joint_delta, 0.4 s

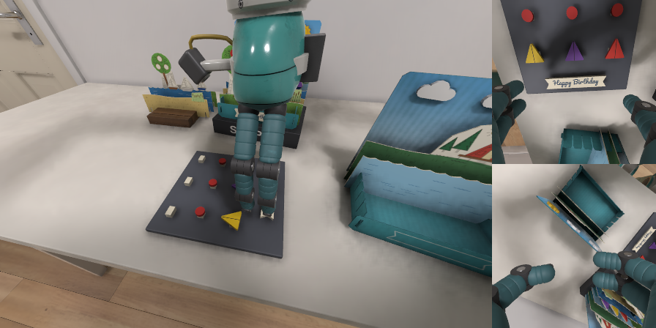R joints 99 70 -66 106 105 -99 -64, 437 -216 275, -1 -1 -100, -56 83 0, 37, tips 0 -28 129, 12 27 131, -12 26 131. L joints 78 38 -67 116 76 -89 -94, 353 17 82, 0 -10 -100, 99 -10 1, 111, tips 0 65 146, 12 -63 147, -12 -63 146. Torso joints 472. Base. Head 11 43. Camera 189 16 229, 72 14 -68, 19 -98 0

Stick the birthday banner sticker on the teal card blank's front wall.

R500500500500500500500501t500501500i500500500m500499500 L473495476480464525482498t500499500i500501500m500500501 B500500500
